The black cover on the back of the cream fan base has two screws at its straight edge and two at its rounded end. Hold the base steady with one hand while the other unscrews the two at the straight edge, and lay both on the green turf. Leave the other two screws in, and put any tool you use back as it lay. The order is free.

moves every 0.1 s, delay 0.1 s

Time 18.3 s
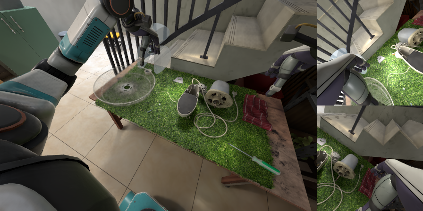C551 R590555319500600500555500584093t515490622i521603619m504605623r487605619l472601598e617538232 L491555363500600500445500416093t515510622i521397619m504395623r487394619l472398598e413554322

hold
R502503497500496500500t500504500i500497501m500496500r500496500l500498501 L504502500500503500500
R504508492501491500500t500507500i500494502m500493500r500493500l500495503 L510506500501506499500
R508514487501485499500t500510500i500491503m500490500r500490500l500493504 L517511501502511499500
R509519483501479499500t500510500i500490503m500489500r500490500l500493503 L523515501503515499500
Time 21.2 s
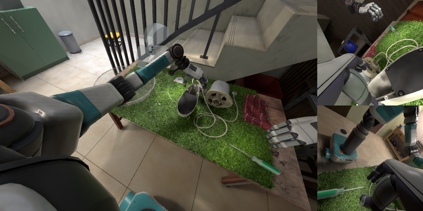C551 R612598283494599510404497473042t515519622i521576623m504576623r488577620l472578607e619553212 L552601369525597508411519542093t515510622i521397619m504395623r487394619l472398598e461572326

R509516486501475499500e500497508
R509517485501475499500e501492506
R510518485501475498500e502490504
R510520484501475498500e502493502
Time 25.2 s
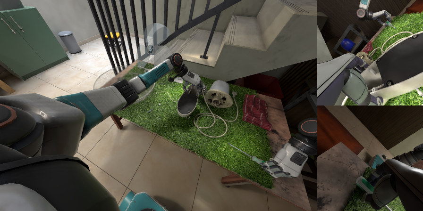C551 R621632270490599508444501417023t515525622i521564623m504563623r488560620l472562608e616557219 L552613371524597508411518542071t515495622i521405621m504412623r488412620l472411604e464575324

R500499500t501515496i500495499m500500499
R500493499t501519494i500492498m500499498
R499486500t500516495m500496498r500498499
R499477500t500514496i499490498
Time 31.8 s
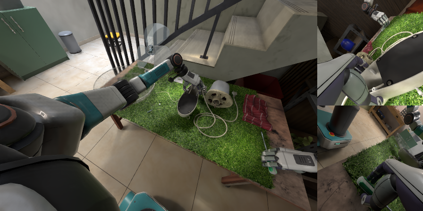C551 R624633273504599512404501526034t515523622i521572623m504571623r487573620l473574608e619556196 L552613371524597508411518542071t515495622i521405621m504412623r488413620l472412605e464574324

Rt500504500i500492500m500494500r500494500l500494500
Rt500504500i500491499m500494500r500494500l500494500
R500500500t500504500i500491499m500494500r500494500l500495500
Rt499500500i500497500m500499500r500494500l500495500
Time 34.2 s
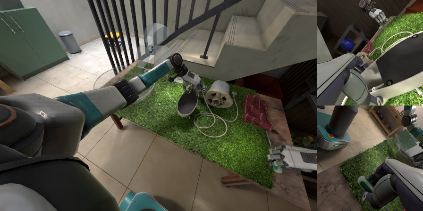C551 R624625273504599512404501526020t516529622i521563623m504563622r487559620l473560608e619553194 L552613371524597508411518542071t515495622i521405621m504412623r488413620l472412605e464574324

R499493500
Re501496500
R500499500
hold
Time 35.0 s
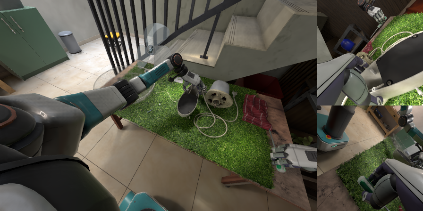C551 R623621273504599511405500531020t516529622i521563623m504563622r487559620l473560608e620551193 L552613371524597508411518542071t515494622i521404621m504412623r488413620l472412605e464574324

R492481507500520501500
R492480507499521501500
R492480507499522501500
R491480508500522502500r501495498
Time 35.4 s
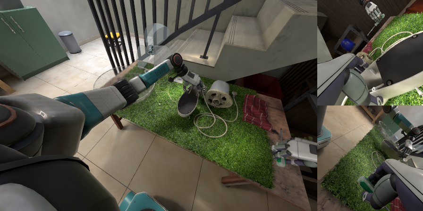C551 R620612277506599508421500561020t515529622i521563623m505563622r487559620l473560608e620546185 L552613371524597508411518542071t515494622i521404621m504412623r488413620l472412605e464574324

R491480508500522502500
R491480509499522502500
R490480510500523502500
R489480510500523503500
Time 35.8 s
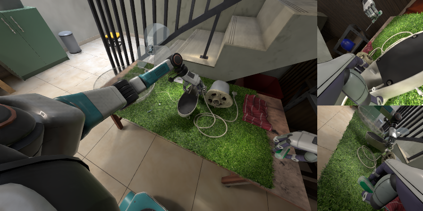C551 R616605280506600505442499582020t515529622i521563623m505563622r488559620l473560608e620543181 L552613371524597508411518542071t515494622i521404621m504412623r488413620l472412605e464574324

R488481510500522504500e501491498
R488482511500522504500
R487482512500522504500
R486483513500522505500
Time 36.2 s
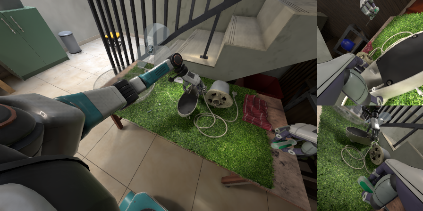C551 R611596286502600504477497597020t515529622i521563623m505563622r488559620l473560608e621539180 L552613371524597508411518542071t515494622i521404621m504412623r488413620l472412605e464574324

R486484514501522506500
R485484514502522507500m500498500
R484484514502521507500
R484483514503520508500
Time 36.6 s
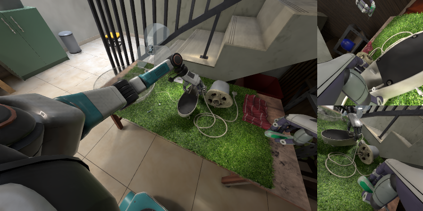C551 R604590292494600506509494599020t515529622i521563623m505563623r488559620l473560608e621540184 L552613371524597508411518542071t515494622i521404621m504412623r488413620l472412605e464574324

R484483515504520510500
R483483515506519511500
R483482515508518512500
R483483514510516513500e500503506
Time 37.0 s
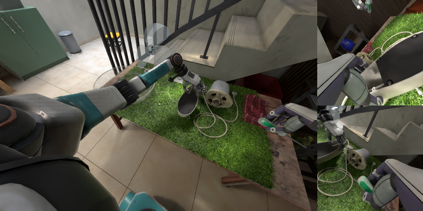C551 R597583298483597516535490593020t515529622i521563623m505563623r488559620l473560608e622542188 L552613371524597508411518542071t515494622i521404621m504412623r488413620l472412605e464574324

R483484514511514513500
R483484514513512514500
R483485514514511514500
R483485515514510514500
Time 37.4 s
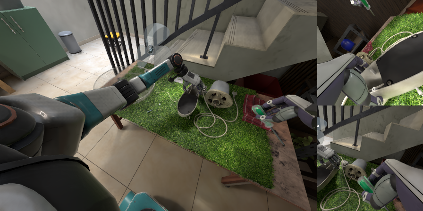C551 R590576305470588538555484582020t515529622i521563623m505563623r488559620l473560608e621545190 L552613371524597508411518542071t515494622i521404621m504412623r488413620l472412605e464574324

R481486516515508514500
R480487516516507514500
R479488517517505513500
R480490518518504513500
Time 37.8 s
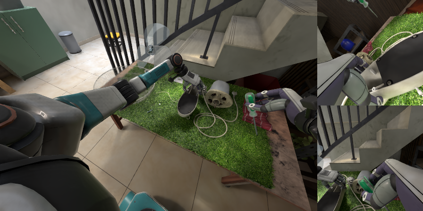C551 R580569314458566562569479569020t515529622i521563623m505563623r488559620l473560608e618556194 L552613371524597508411518542071t515494622i521404621m504412623r488413620l472412605e464574324

R479491518519503513500e486536511
R478491519519502512500e481540513
R477492521519501511500e475545516
R474493524519498511500e468548520
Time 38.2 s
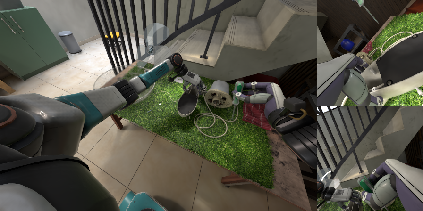C551 R570564324450537578575474560020t515529622i521563623m505563623r488559620l473560608e610573200 L552613371524597508411518542071t515494622i521404621m504412623r488413620l472412605e464575324

R470494528518495511500e463547525
R467496533515492509500e467534532
R465499537510488506500
R464501539505483503500
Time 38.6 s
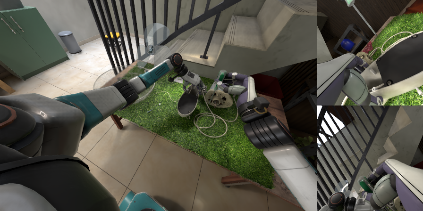C551 R555561338437513577571471564020t515529622i521563623m505563623r488559620l473560608e597587214 L552613371524597508411518542071t515494622i521404621m504412623r488413620l472412605e464574324

R465503538501481500500
R468504536500481498500
R472504532500483498500
R478502525500487498500
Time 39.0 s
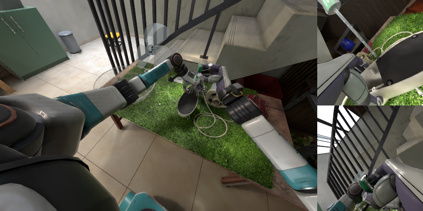C551 R542563351420512559553469579020t515529622i521563623m505563623r488559620l473560608e597582228 L552613371524597508411518542071t515494622i521404621m504412623r488413620l472412605e464575324

R485501518499491498500
R493500510499495499500
hold
hold
